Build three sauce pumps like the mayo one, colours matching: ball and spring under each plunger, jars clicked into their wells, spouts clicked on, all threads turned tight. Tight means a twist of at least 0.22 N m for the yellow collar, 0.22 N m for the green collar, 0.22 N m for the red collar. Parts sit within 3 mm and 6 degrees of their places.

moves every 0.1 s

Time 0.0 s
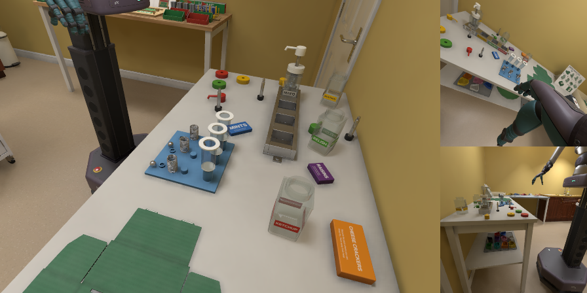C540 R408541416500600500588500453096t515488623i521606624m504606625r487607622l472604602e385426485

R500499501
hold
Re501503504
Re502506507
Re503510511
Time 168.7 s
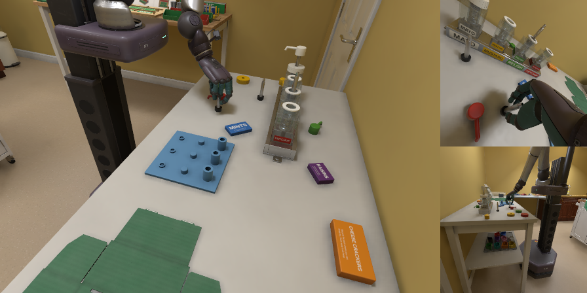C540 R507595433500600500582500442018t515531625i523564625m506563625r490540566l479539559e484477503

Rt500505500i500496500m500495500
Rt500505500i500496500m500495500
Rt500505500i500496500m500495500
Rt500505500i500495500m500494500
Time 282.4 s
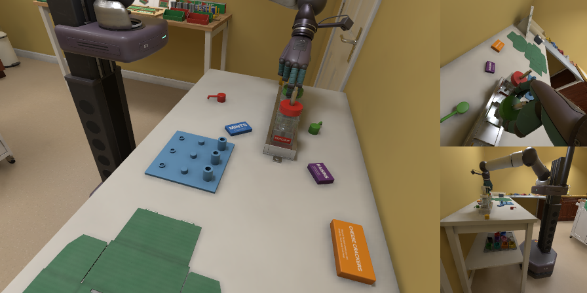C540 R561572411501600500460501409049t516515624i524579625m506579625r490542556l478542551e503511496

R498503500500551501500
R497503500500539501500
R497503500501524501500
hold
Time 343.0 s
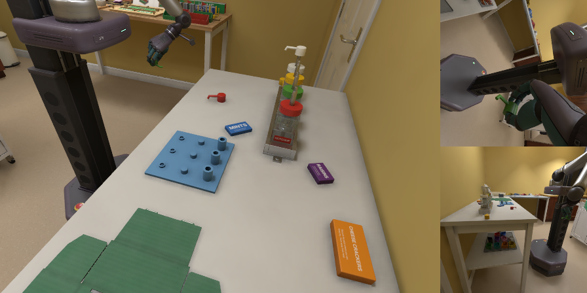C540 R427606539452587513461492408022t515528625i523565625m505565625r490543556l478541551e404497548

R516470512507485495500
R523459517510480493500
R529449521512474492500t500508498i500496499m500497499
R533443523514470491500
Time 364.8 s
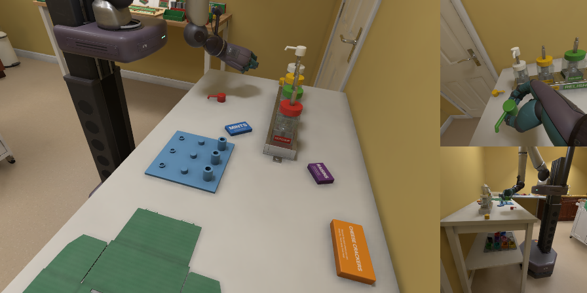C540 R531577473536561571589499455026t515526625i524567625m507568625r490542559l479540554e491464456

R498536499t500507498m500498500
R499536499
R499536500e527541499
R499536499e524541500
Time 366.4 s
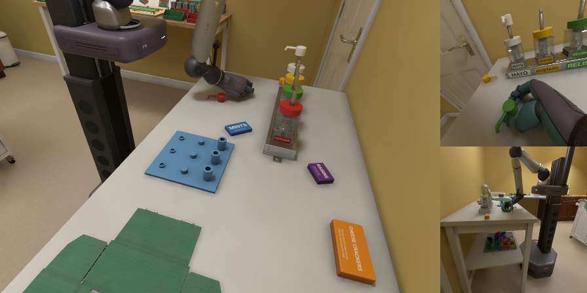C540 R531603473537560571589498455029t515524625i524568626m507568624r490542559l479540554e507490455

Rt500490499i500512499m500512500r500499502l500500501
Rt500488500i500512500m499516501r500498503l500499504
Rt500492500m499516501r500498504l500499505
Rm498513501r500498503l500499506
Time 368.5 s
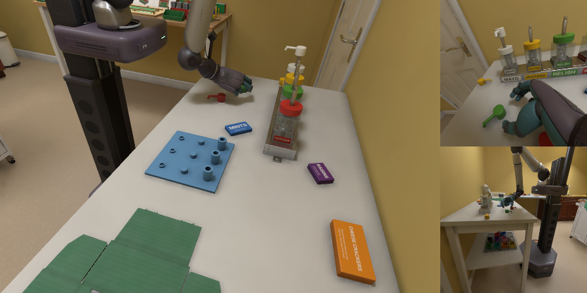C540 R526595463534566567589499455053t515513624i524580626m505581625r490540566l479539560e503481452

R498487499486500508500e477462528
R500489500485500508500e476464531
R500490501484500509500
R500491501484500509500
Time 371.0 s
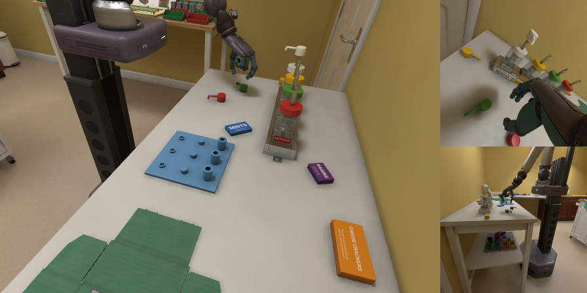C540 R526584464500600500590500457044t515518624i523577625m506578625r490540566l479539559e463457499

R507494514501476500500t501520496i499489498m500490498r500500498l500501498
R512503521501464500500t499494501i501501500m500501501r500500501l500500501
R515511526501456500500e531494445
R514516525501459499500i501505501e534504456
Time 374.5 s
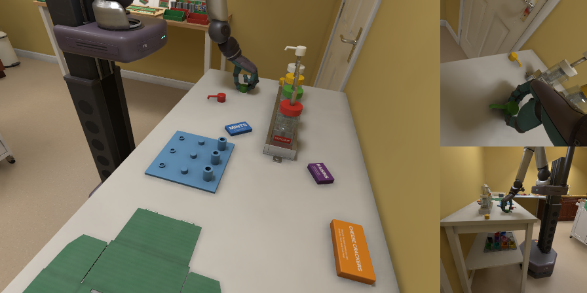C540 R532602474500600500599500515026t515526624i524567625m506567625r490540564l479539558e486466485

Rt501507498i500497499m500497499r500500497
Ri500496499r500500497l501500497
Rr500500497
Rr500500497l500500498
Rr500500497l500500498
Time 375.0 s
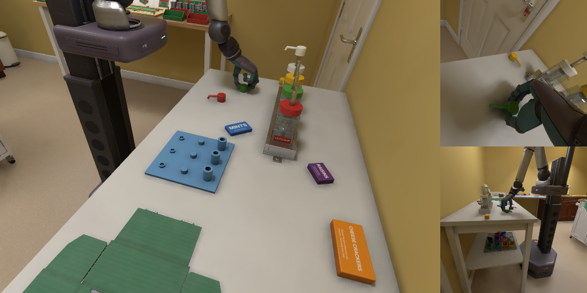C540 R532602474500600500599500515026t515526624i524567625m506567625r490540560l479539555e486466485

hold
R499498500t500505499i499497499r500501498l500501498
R499491498500499500500t500504499m500498499l500501499
R500482496t500503500i499498500r499502500l500502500
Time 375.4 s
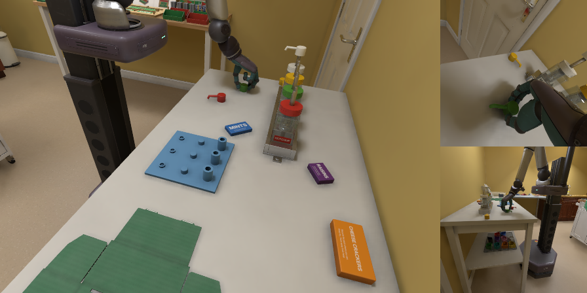C540 R532601474500600500599500515026t515526624i524567625m506567625r491541558l479540552e485466485

R504470486500495500500i500499500m500499500r499501501l500501501
R508462476500492500500r500500502l500500502
R513456465500488500500e478466434
R516454457500486500500t500503499e474468425
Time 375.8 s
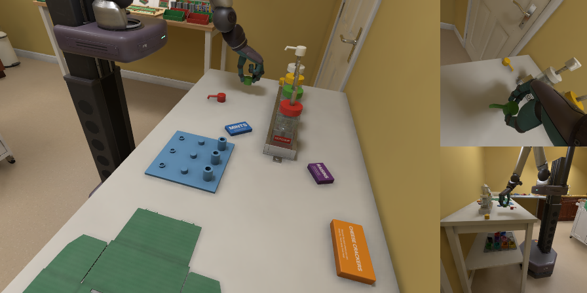C540 R535589467500600500597500524027t515526624i524568625m506568625r490541560l478540554e481457471

R517455455500485500500r500500501e472474426
R516457456500486500500t500502499l501500501e473480440
R516458456499486499500t500502500e478486466
R516456454499485499500r500500501e483490485
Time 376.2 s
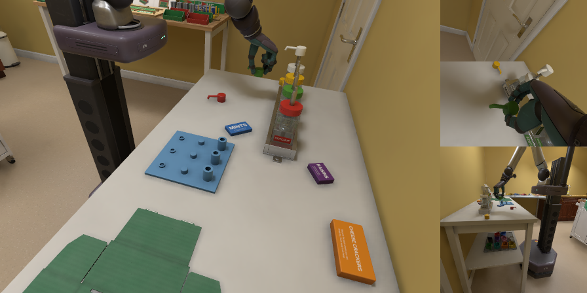C540 R542575454501600501592499539027t515525624i524567625m506568625r490541561l479540555e473449451

R516455453499484500500l500500501
R515454451500484501500
R515455450500484502500
R515455449500483501500
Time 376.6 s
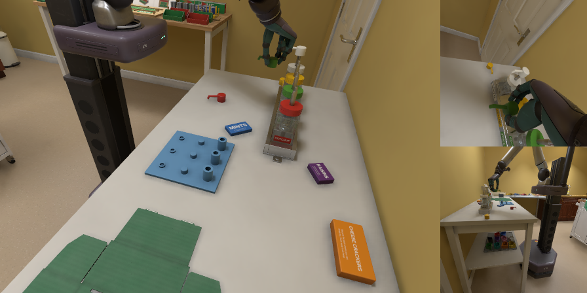C540 R549560438501600501584499555027t515525624i524567625m506568625r490541561l479540556e470448449

R517458448499483501500
R518461446499482501500
R519464445500482501500
R519466445500482500500
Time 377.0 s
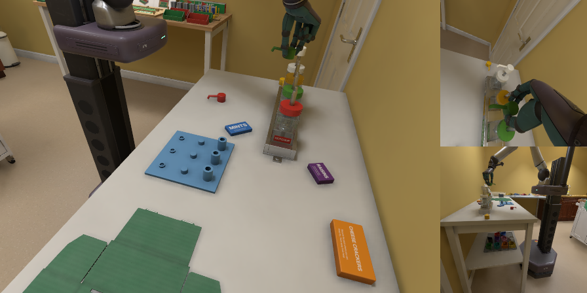C540 R555549424500600500573500569027t515525624i524567625m506568625r490541561l479540556e475451443

R516475453500484500500
R511491465500488500500r500500501
R506504479500493500500
R503510491
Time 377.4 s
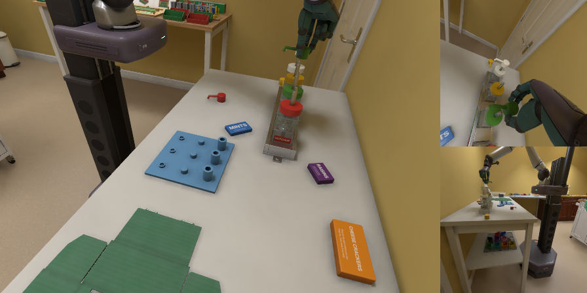C540 R560545410499600500561500579027t515525624i524567625m506568625r490541562l479540556e481458436

R501509497
hold
hold
hold
hold
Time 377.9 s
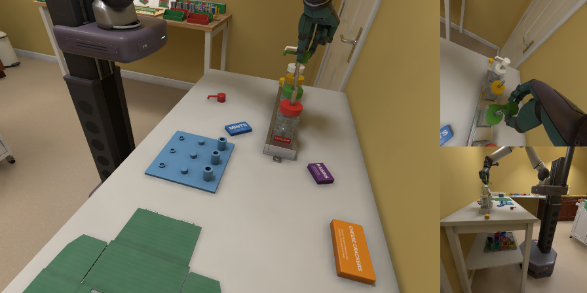C540 R561547410500600500561500579027t515525624i524567625m506568625r490541562l479540556e483459435

hold
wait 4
R498508501500501500500t501506499i499497500m500497499
R498516502499503500500t501511497i499495499m500495498r499500498l500500499
R498520502t501514496i499494498m500494497r499500497l500500498
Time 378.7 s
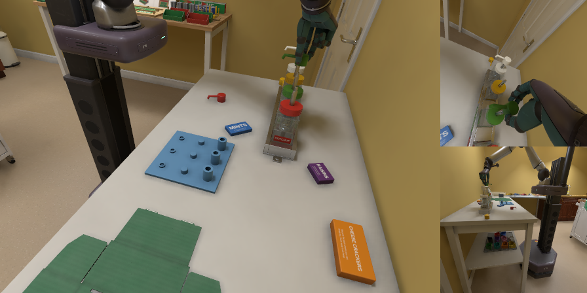C540 R560550411500600500562501578025t515527624i524567626m506567625r490541561l478540556e483460435

R499517501i499494498
R499513500t501514497i499492498m500492498r500501497l501501498
R499508500t501513497l501501498
R499506500r500501497l500501498
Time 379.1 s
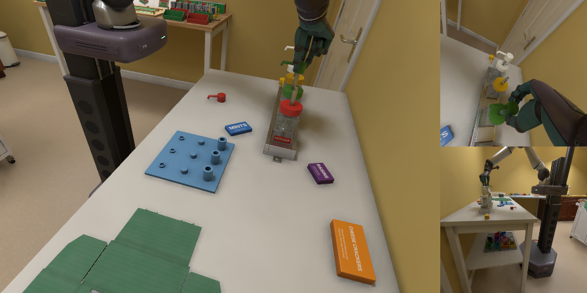C540 R560554411499600499563501578025t515527624i524566625m506567625r490542558l479541553e484461435

R499504500
R499503500
hold
hold
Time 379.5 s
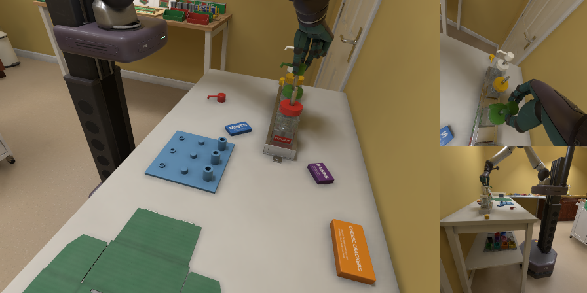C540 R560555411500600499563501578024t515527624i524566625m506566625r490542557l478541552e485461435

hold
R499503500
R499506500
hold
R498503500
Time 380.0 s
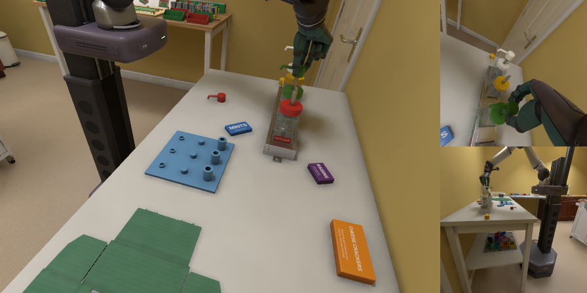C540 R561557411500600499563501578024t515527624i524566625m506566625r490542557l478541552e485462435

R498501500
hold
hold
R499500500t501511497i499495499m499495498r500501499l500500499
R499498500t500504499i500498499m500498499r500500499l500500499
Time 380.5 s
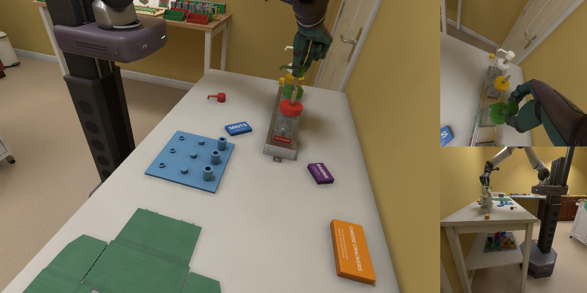C540 R560557411500600499563501578025t515527624i524566625m506566625r490542556l478541552e485462434

R499494500t500499500i500501500m500501500r500499500l500500501
R499488500t500497500i500503500m501503500r500500501l500500501
R499483500501500499500t500495500i500505500m500505500e494495498
R498481500t500494500i500507500m500507500r500499502l501498502
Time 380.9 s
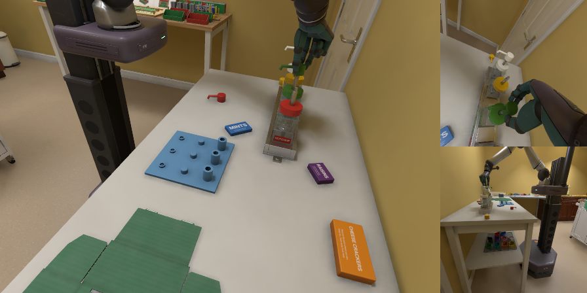C540 R560554411500600499563501578031t515523624i524569625m507569625r490542557l478541552e484461435

R498486499t500496500i500505500m500505500r500497504l501499503
R499492500m500502500r500498506l501497504
Rl501499505
hold
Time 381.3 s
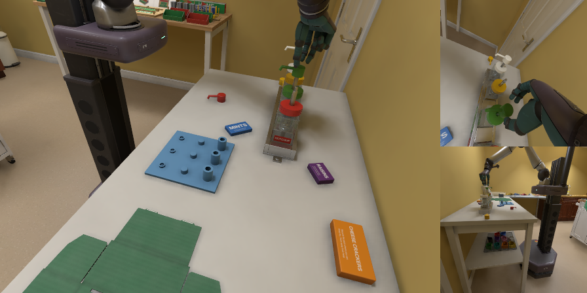C540 R560551411500600500563500578039t515520624i524574625m506574625r490540562l478539557e483460434

Rr500500502l500501503
Rr500500502
Rt500512500i500488500m500488500r500500502l500500501
hold
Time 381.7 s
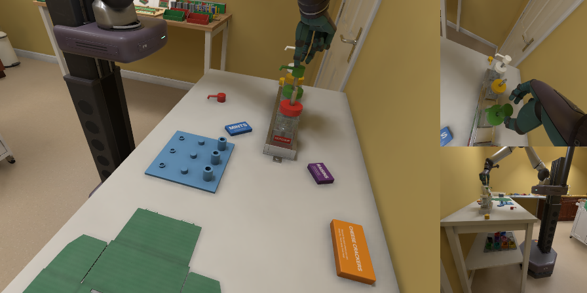C540 R560551411500600500563500578035t515521624i524572625m506572625r490540565l478539559e483460434

Rt500511500i499488500m500488500
Rt500509500
Rt500503500i500495500m500495500
Rt500503500i500496500
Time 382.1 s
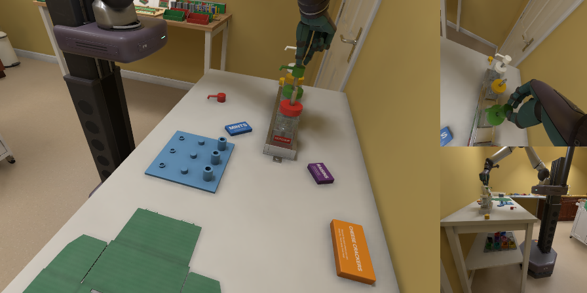C540 R560551411500600500563500578010t515534624i524559626m506559625r490540565l478539560e483460434

Rt500503499i500497499m500497499
Rt502517494i498492497m499492496r500501498l501500498
Rt501506498i500497499m500497499r500501500l501500500
Rt502514495i499493498m499493497r500500498l500500498
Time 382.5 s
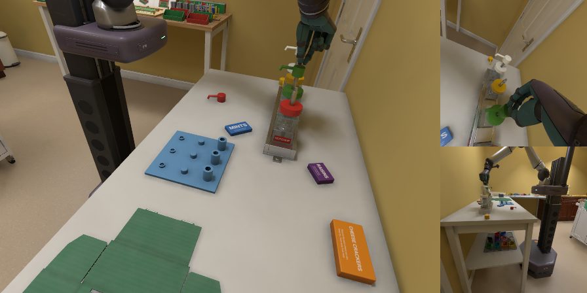C540 R560551411500600500563500578000t516544622i523554624m506553623r490541564l479539559e483460434

R499500500t501513494i499492497m500494497r500500497l501500497
R498502499t499492503i500503501m500503502r500500501l500500501
R498506499t499492503m501505502r500500502l500500502
R497509499m500505502r500500502l500500502
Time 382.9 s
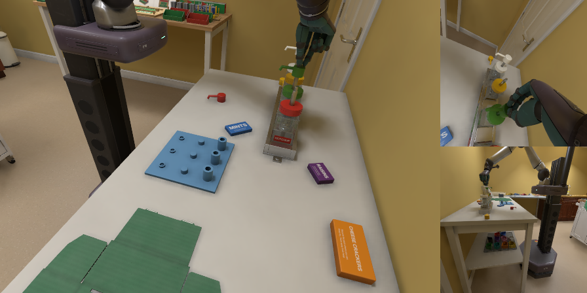C540 R560552410500600500563500578001t515539624i523556625m506555624r490540565l479539559e483460434

R497510500r500500501l500500501
R497513500t500497501i501501501r500500501
R497517499500500501500
R497520499t500497501i501502501m500501501
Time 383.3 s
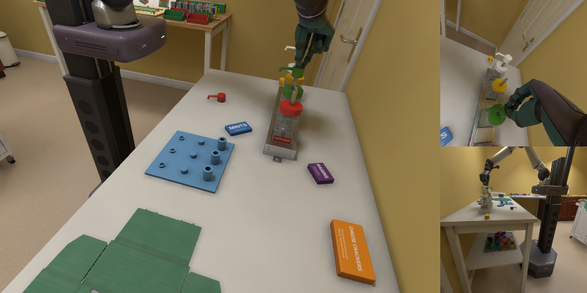C540 R560552411501600500563499578002t515538624i523555625m506556624r490540566l479539560e484460434

R496521498t500497501
Ri501504501
Rt499496502
Ri501504502m501502502
R497521499t499495502i501504502
Ri501504502
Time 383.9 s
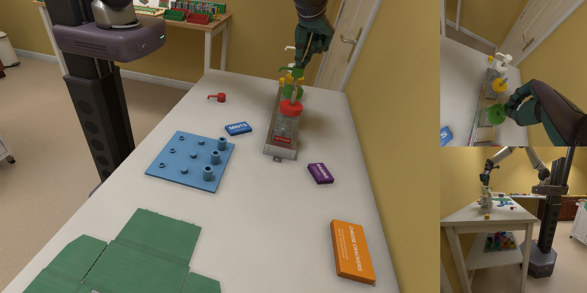C540 R560552411502600500563499578001t516539624i523555625m507556625r490540566l479539560e484460434

Rt499494502
R498517499t499493502i501505502
R499511499i501506502
R500504500t499492502m500503502
R500497500t499492501
R500492500t498491502i501507502
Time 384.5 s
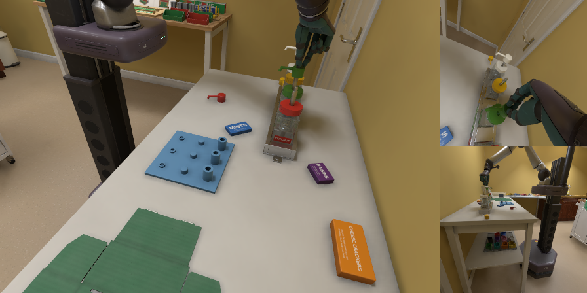C540 R560552410500600500563500578001t515539624i523555625m507556625r490540566l479539560e484461434

R499487500t499496500
R499487501t500503499i500501500
Rt501505499i500496499m500499499
Rt501504499i499496498
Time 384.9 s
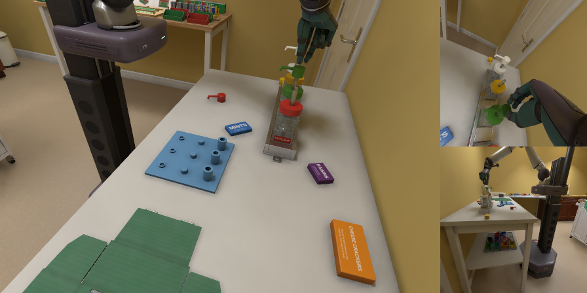C540 R560549410500600500563500578011t514534625i524561627m507559627r490540566l479539560e483459435

Rm500498499
Ri500499499
hold
R498499500t500490500i500509500m500510500
R498498500t500479500i500520500m500521500
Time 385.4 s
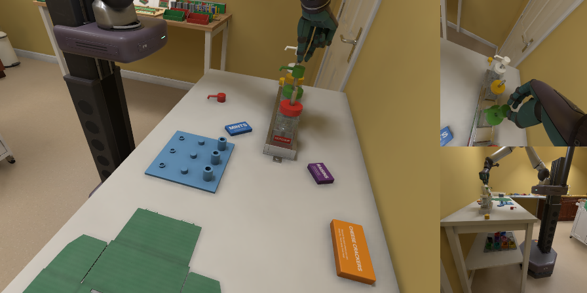C540 R560548411500600500563500578008t515535624i524559625m507558626r490540566l479539560e483459435

R499495501t500481500
R500489504500501500500
R502485513500503500500
R506486530500507500500
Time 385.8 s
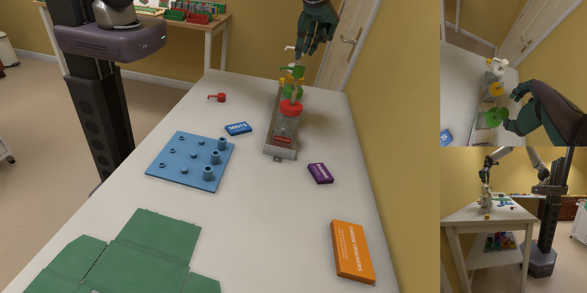C540 R561545413500600500564500577046t515517624i524577625m507578626r490540566l479539560e482458436

R509492548500511500500
R513498562500514500500e487483533
R514502568500516500500
R514504571500517499500
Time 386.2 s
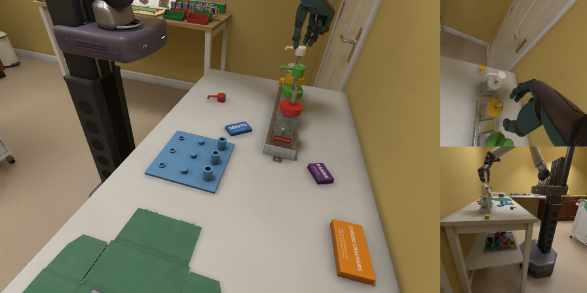C540 R564545432499600500575500566046t515516624i524577625m507578626r490540566l479539560e478453446

R514504571500517499500
R514504572500517499500
R514504571500517500500
R515505571500517500500
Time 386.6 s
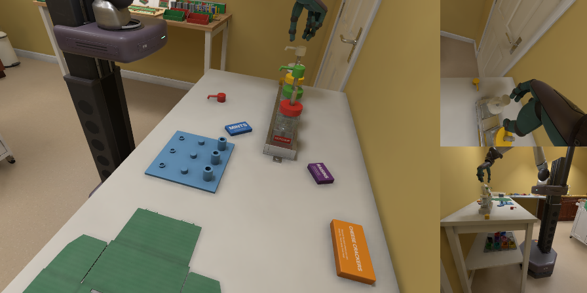C540 R569546456499600500587500550046t515516624i524577625m507578626r490540566l479539560e474450458

R514510569500516500500
R513523562500515499500e506508535
R511536555500513499500e513514531
R509548547500511499500e520520527
